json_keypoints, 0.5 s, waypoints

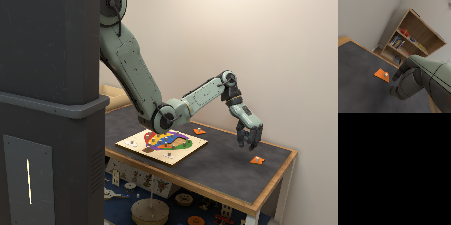R 544 -378 78, 0 1 -100, -34 -94 -1, 9, tips 20 36 149, 21 76 151, 8 53 89, -13 48 80. Base. Camera -655 -477 579, 89 32 -32, 36 -93 8
{"arm": {"points": [543.8, -378.7, 198.0, 548.6, -363.9, 78.1, 538.6, -391.1, 77.9], "thumb": [19.8, 36.5, 148.9], "index": [20.8, 76.3, 150.5], "middle": [8.3, 52.8, 89.4], "ring": [-13.4, 48.4, 79.6]}, "base": [0.0, 0.0, 0.000]}

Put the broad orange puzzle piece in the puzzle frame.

{"arm": {"points": [554.9, -427.3, 185.4, 561.1, -414.1, 65.4, 548.4, -439.9, 65.4], "index": [20.8, 76.5, 150.6], "middle": [8.2, 52.9, 89.5], "ring": [-13.4, 48.2, 79.1]}}
